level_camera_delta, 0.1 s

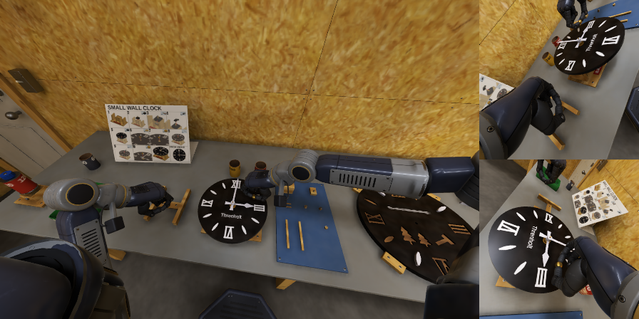R 51 500 312, -2 100 1, -91 -2 42, 2, tips 18 34 106, 19 58 108, 7 45 63, -10 43 56, -22 42 51. L -256 490 257, 0 100 0, -68 0 -73, 0, tips 17 -40 106, 20 -51 108, 7 -44 68, -10 -41 60, -22 -40 55. Base. Camera 633, 0 70 71, 100 0 0

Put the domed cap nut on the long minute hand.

R475497495500482501498t500505498i501494497m500500500r500500500l500500500 L500500500500500500501t501498500i500501499m500500500r500500500l501500499 B500500500
